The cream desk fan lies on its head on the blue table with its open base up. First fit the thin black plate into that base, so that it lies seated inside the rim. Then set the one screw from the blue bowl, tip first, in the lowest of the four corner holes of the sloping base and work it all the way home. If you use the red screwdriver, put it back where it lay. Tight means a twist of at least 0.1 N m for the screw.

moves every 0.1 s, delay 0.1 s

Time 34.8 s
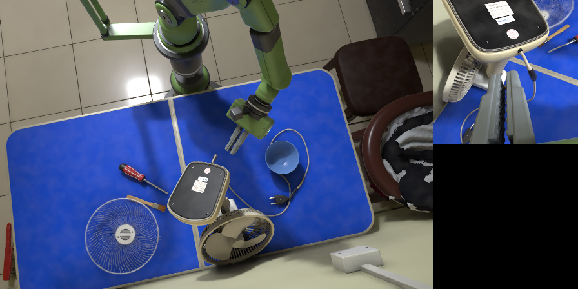C579 R505731286452552429422512561006

R465487490478512501500
R467491487478512501500
R467498483478512501500
R470503481478511500500
R476507483482508500500
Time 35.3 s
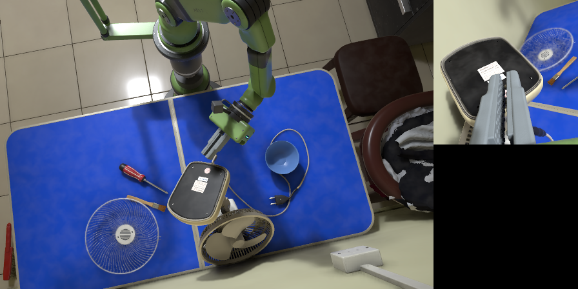C579 R489725281437524426435536567006

R483508487487506500500
R491506493493503500500
hold
R500501500
hold
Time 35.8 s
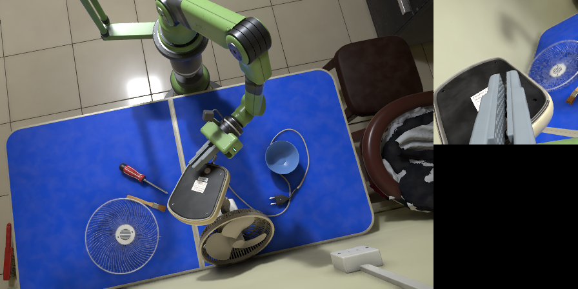C579 R481727275431510428441549564006

hold
R499501502
R497503504
R494507507
R492510509
R493510507
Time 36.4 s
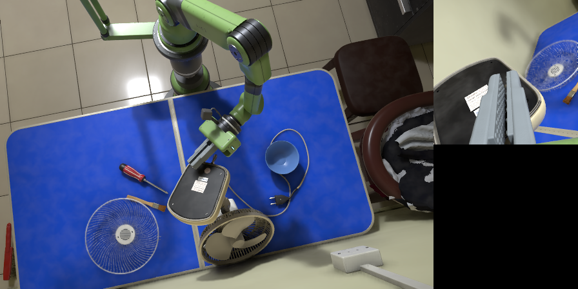C579 R480729277431510428441549564006

R496509504
R499507501
R500505500
hold
hold
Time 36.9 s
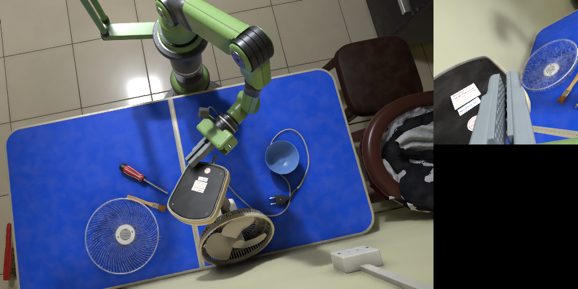C579 R478733279431510428441549564006

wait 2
R501501500
R501501499
R501502499
R500502499
R501503499
R501503499
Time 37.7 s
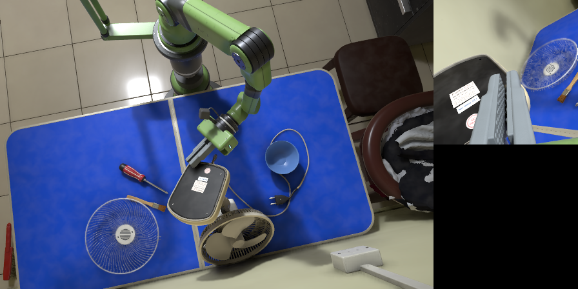C579 R478734278431510428441549564006

R501503499
R501503499
R501503498
hold
hold
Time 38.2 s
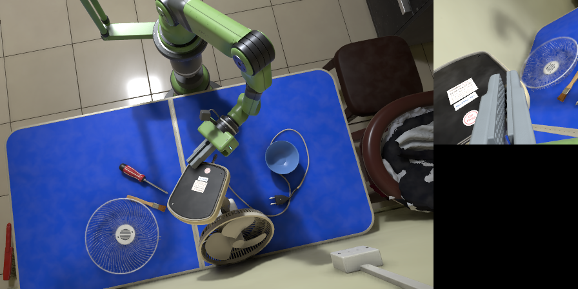C579 R479735278431510428441549564006

R500500500
hold
hold
hold
R500500500500500500512
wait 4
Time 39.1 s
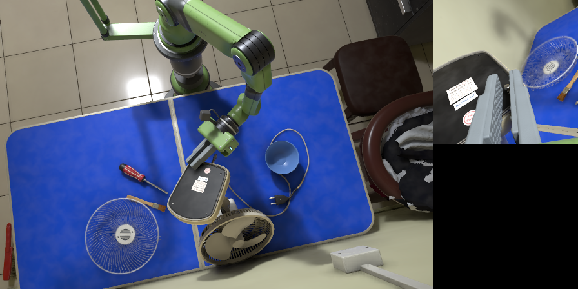C579 R479735278431511428441549564017

hold
R501498502
R503496506500501500520
R509494515501500500500
R514497523503499501500
R511506531510497501500
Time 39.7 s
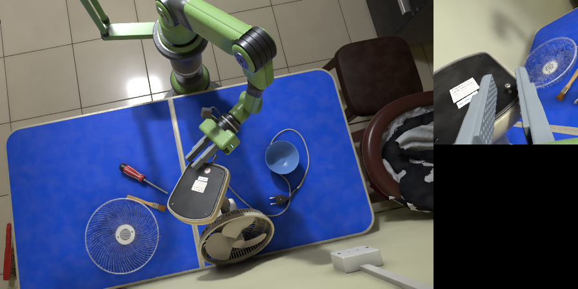C579 R480734280431511429441548565029

R505516534518496501500
R498524530524494501500
R495529524527493502500
R492533515527492502500
R491534508527492501500
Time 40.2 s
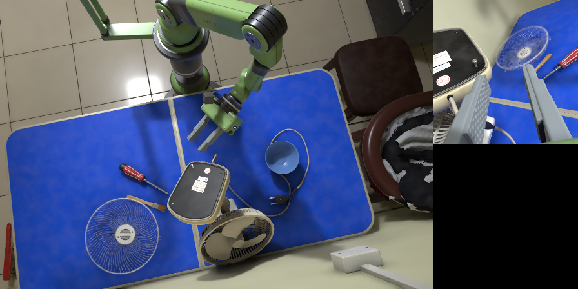C579 R482741294436530429434527570038

R490535502526492500500
R489534499526491500500
R487533497526490500500
R484531496526490500500
R481529496525489499500
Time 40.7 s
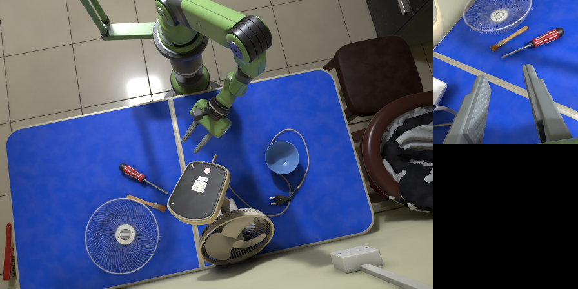C579 R477758295445558439424495565038

R478526496525489498500
R475524496524487498500
R473522496524486497500
R472521495522484496500
R471519494521483495500
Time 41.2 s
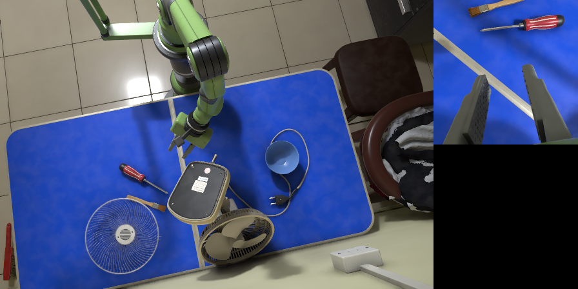C579 R466771293457580458413474541038

R471517492519482493500
R470515489517480491500
R471514486514479489500
R473512485511479489500
R479509487507482490500
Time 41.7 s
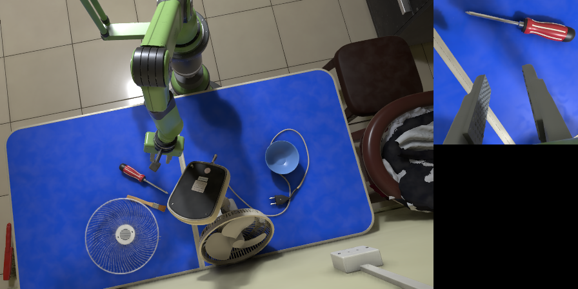C579 R452779289478594475402478504038

R483506491505486492500
R487504492503489493500
R488503490502489493500
R485504488501485491500
R481506487500481488500
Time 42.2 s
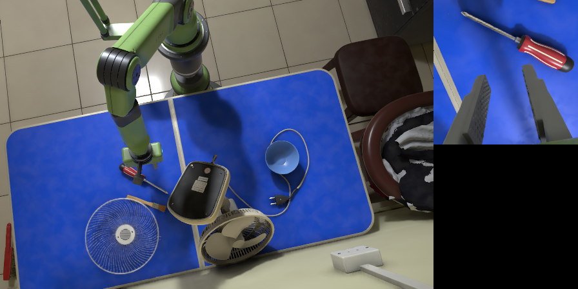C579 R444782283497598481403493479038

R478506488498479486500
R479507490497479485500
R481506494495479485500
R483507497494479484500
R485506499492480484500
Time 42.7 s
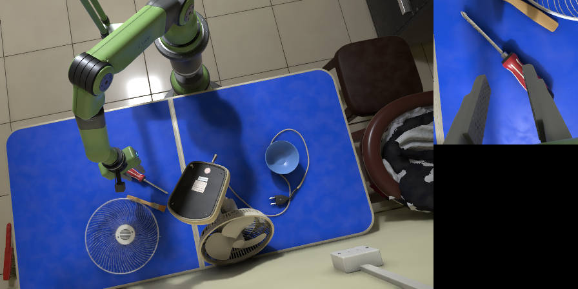C579 R435785278525595482415512448038

R487506501491481484500
R489504503490481485500
R491503504490482485500
R492502505491484487500
R494501505492488490500
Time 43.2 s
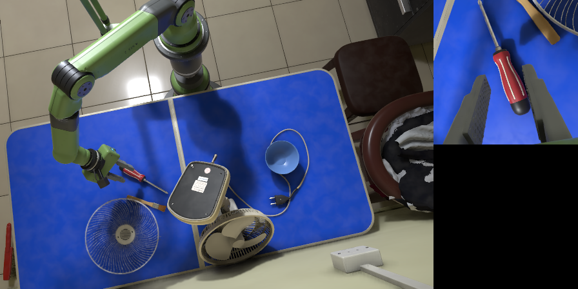C579 R428787279554582482441521422038

R497500503495493494500
hold
hold
hold
R500505502
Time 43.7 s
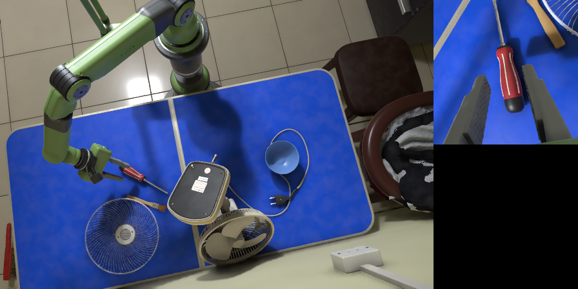C579 R427788280564575483453521414038

R501511503
R501519505
R502523505
R502522505
R502518504
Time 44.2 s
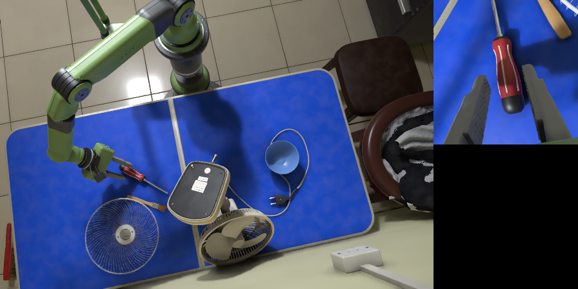C579 R427795282564575483453521414038

R501511502
R500507501500501500494
R500504501
R500503501
hold
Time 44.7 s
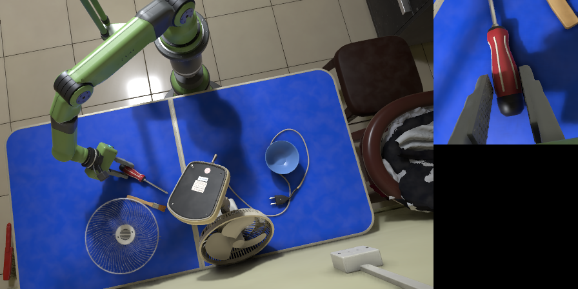C579 R428799283564575482452521415032

hold
R500501500500500500468
hold
hold
hold
hold
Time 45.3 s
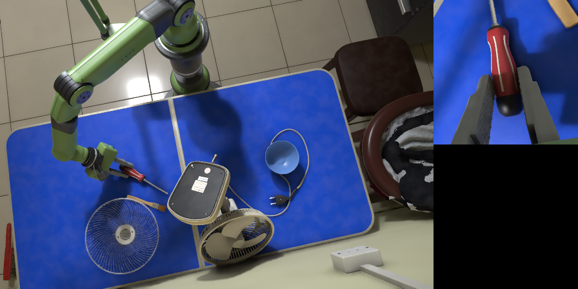C579 R427799283564575482452521415028

hold
hold
hold
R500494499
R500486498501500500500
R504475500505502499500
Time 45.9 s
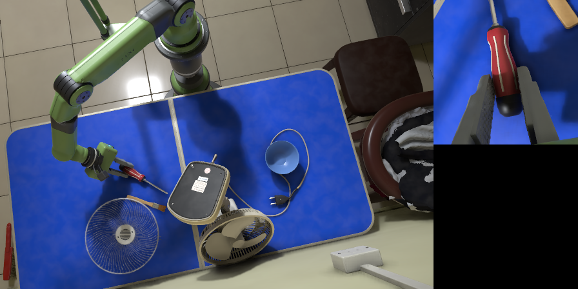C579 R427798282564575482452521415027

R510468504511506497500
R520466511520511496500
R528466517527515495500
R534470522531517495500
R535472523531518496500
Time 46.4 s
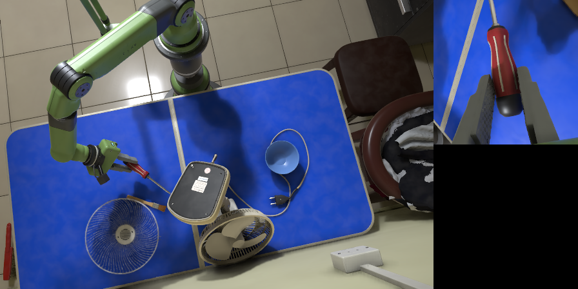C579 R436783287565575493441545433027

R537474524531518496500
R537475524531518497500
R537475524532518497500
R537475524532518497500
R537474524532519497500
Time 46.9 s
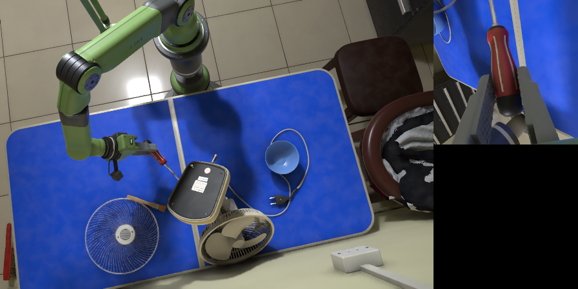C579 R453771299569571512431570484027

R537474523532519497500
R538473523533518498500
R538474523533518498500
R538477523533518498500
R536482522532518498500
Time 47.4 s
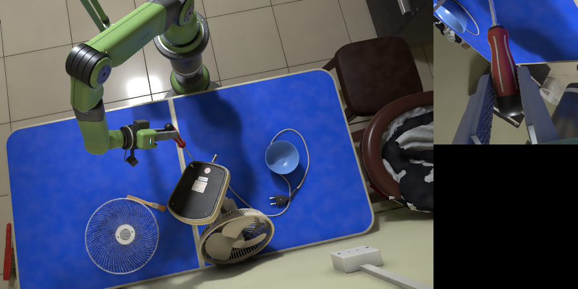C579 R471759310577559524437565542027

R536489521533518499500
R536495520534518500500
R536504519534518501500
R534511518533517501500
R530516516530515502500
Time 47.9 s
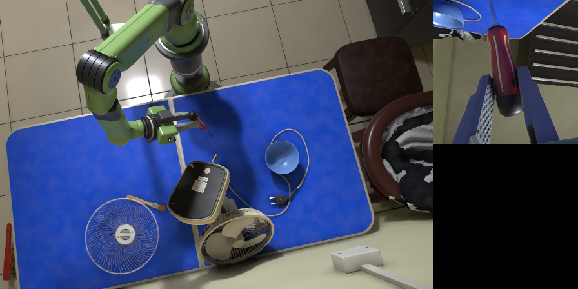C579 R489756320585544529456528586027

R524519513525512502500
R514516508516508502500
R506513503
R500508500
R499506500
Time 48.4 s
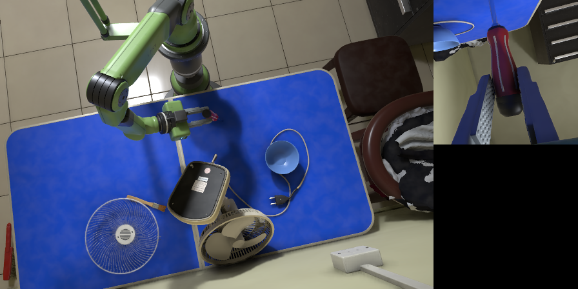C579 R497763325588538528470499595027

R500503500
hold
hold
hold
R497502499499500503500
R494503498498500506500
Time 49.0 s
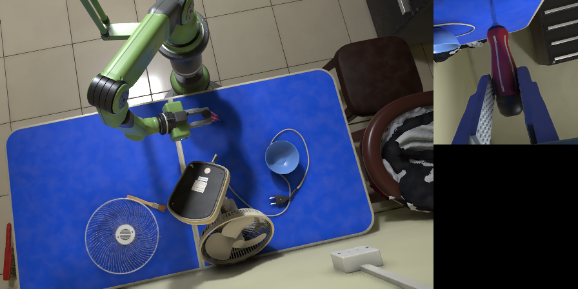C579 R497764325588538528469500595027

R490506497496500511500
R487508496495500516500
R485509495494500518500
R485509495495500518500
R486509496495500518500
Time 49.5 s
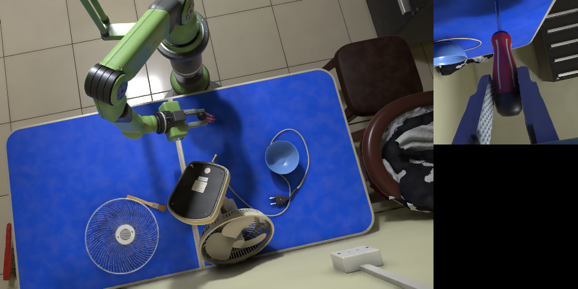C579 R492766323581553526470500595026

R486510495495500518500
R485511494494500519500
R486511494494500518500
R488509495494501516500
R491508496495501512500
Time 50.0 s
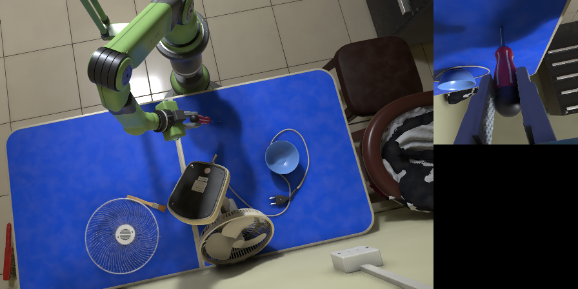C579 R486770322565573522469499595025

R494506497497501509500
R497504497498500506500
hold
hold
hold
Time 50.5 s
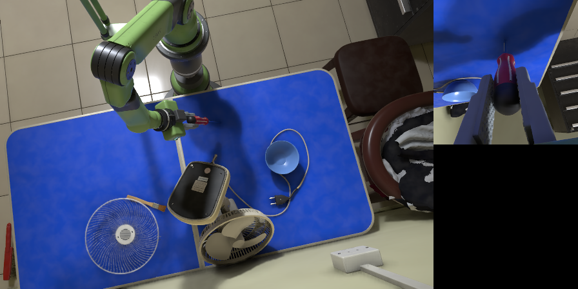C579 R484771321558579519469500595024

R499497499498500503500
R498491499497497503500
R496483499492487502500
R492477498487476501500
R490474497483469502500
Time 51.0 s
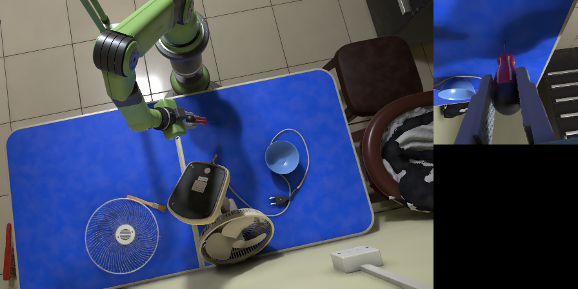C579 R483767320553583519460505591024

R489474496482466502500
R489474496482465502500
R488473495482465502500
R488472495482466503500
R488472494482466503500
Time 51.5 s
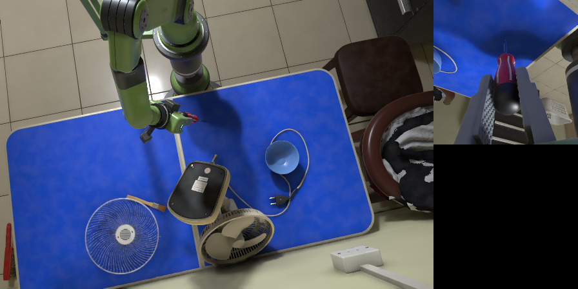C579 R477754318539590519417525550024

R489471494483465503500
R489471494483466503500
R489470493483466504500
R489469493483466504500
R490469492484466504500
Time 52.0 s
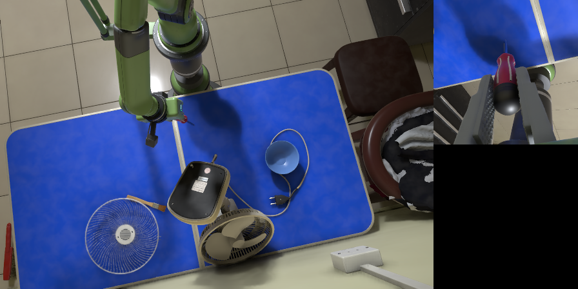C579 R472740315525596510404526489024

R491469491484466504500
R491469490483466504500
R492468490483466505500
R493468491484466505500
R494468490484466506500
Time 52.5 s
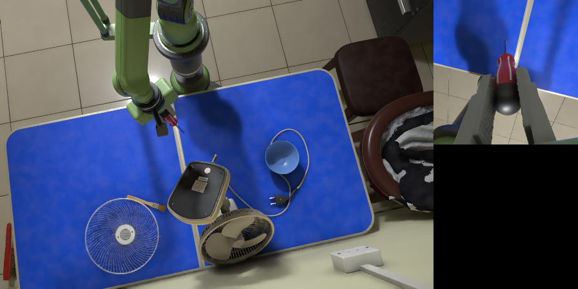C579 R467725311517598494426508434024

R495469490484465506500
R497469489484465506500
R499469489484465506500
R501470487484466506500
R503474486484466506500
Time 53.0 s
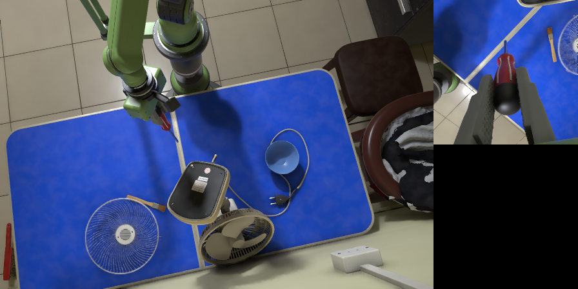C579 R466709306516596477474481405024

R506477484484466506500
R510482482483466506500
R514486480484466506500
R514492482486471505500
R512497485490478504500
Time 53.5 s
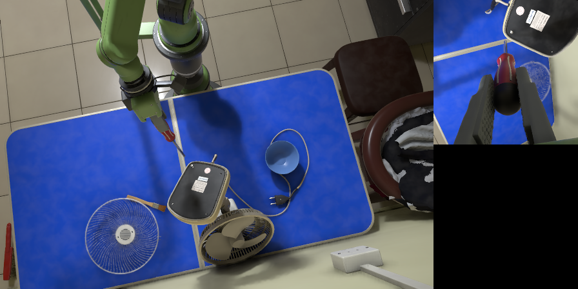C579 R470700297524590463529457415024

R507500492494488502500
hold
hold
R500500500
hold
hold
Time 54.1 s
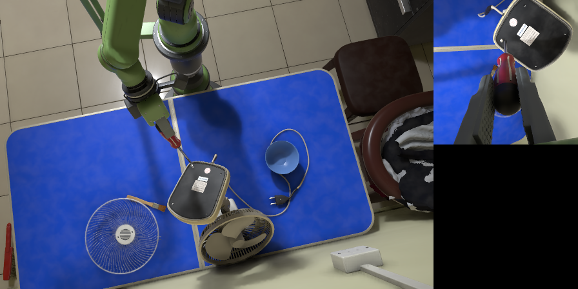C579 R473700295528587460542452424024

R499501500
R498504501
R498507502
R498508502
R499507500
R500505499
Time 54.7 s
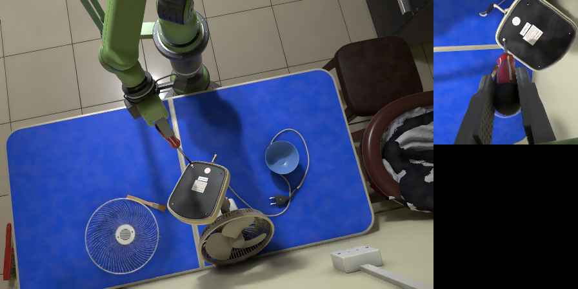C579 R472702295528587460542452423024

R501503499
hold
R500501500
hold
hold
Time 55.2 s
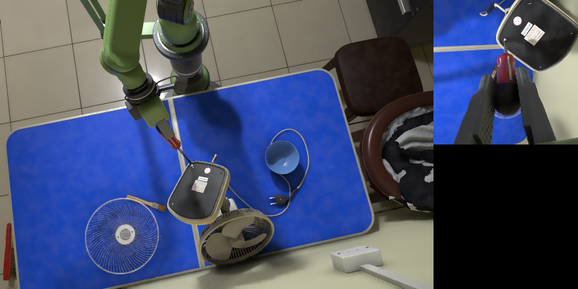C579 R472704295527587460543452423024

hold
R501500499
R500501498501503498500
R501501498507520491500
R501501499513539483500
R500501500517551477500
R500501499518554476500
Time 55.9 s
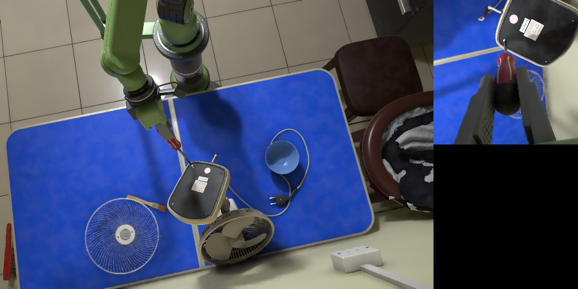C579 R473704294527588461517455412024

R500500498519555476500
R500500498519554476500
R499500500518554476500
R499500500518555476500
R499500500518554476500
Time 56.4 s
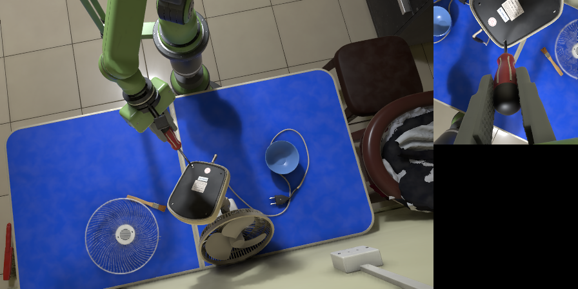C579 R472704294528589463429494430024

R500500500518554476500
R500500500518554476500
R500500500519555476500
R499500499519555476500
R499500500518554476500
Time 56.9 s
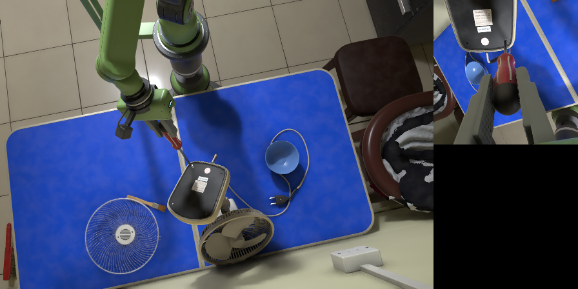C579 R472705294531588464409538516024

R499501501518555475500
R499501502518555475500
R499501501519555475500
R500500501519554476500
R501500500519554476500
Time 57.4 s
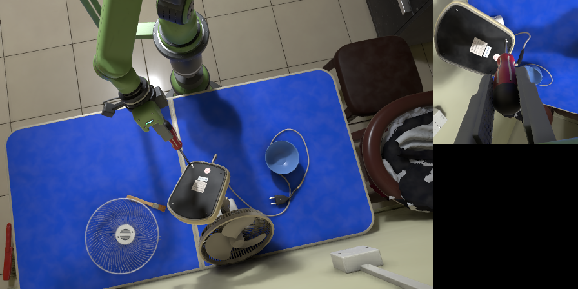C579 R472705294533586462478546586024

R502499500519555476500
R500500500519554475500
R500500500519554475500
R501500500519555475500
R501500501517551477500
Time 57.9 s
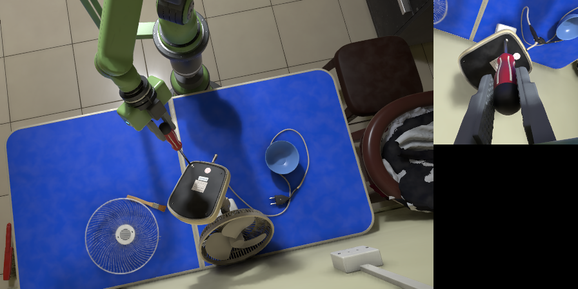C579 R472705294532586460568508573024

R501500501511534484500
hold
hold
R501500500500500500500
hold
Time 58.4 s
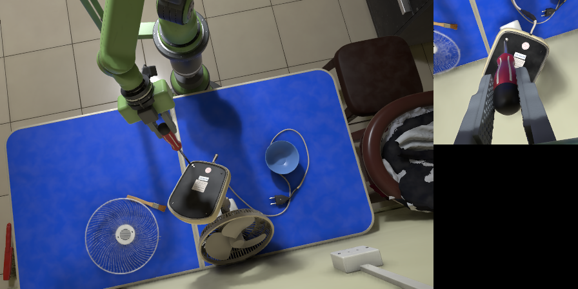C579 R472705294531586459593482532024

hold
R500500500500500499500
hold
hold
R500498501
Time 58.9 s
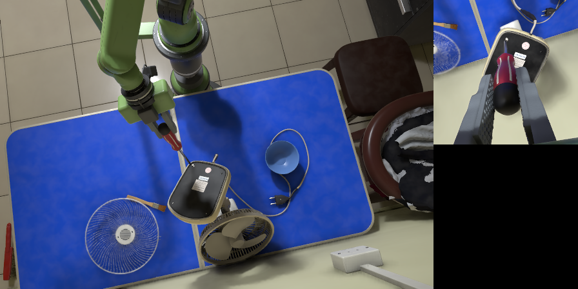C579 R472705294531586459593481531024

R499496502499497501500
R499496502493480509500
R498497500487461517500
R499498499483449523500
R499499498482446524500
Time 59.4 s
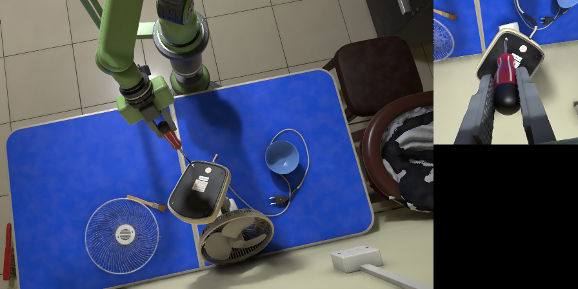C579 R472704295532586460584494553024

R499500500481446524500
R499500499481445524500
R500499500481446524500
R500500500481446524500
R500500500481446524500
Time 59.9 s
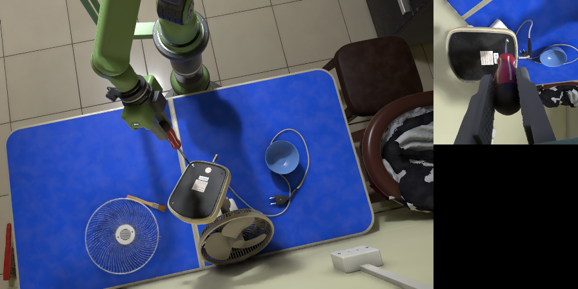C579 R471704294533586462505538592024

R500500500481446524500
R501499499481445525500
R501499499482446524500
R500499499481445524500
R501500501481446524500
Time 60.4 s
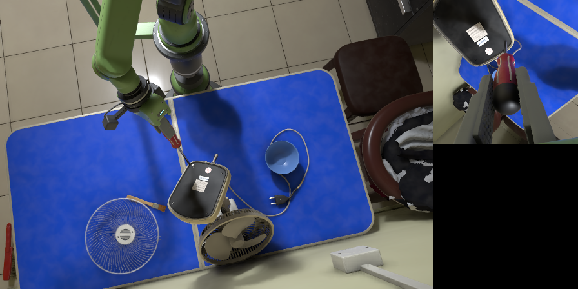C579 R472703294532588464421545542024

R500500500481445524500
R501499499482446524500
R502499499482445525500
R502499501481445525500
R500500501481445524500
